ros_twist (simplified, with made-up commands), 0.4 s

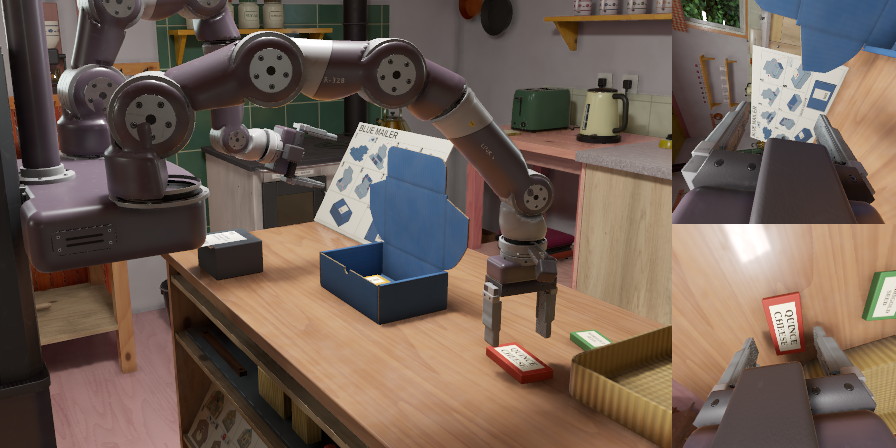R 556 -359 59, 1 0 -100, 98 -19 1, 81. L 527 215 245, 95 5 -30, -30 0 -95, 94. Base. Camera -184 -1110 516, 47 84 -26, 87 -49 -1

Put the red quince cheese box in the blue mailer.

right_twist: {linear: {x: 0.000, y: 0.002, z: -0.014}, angular: {x: 0.00, y: 0.00, z: 0.00}}
right_gripper: {position: 0.081}
left_twist: {linear: {x: 0.000, y: 0.000, z: 0.000}, angular: {x: 0.00, y: 0.00, z: 0.00}}
left_gripper: {position: 0.094}
cmd_vel: {linear: {x: 0.000, y: 0.000}, angular: {z: 0.000}}
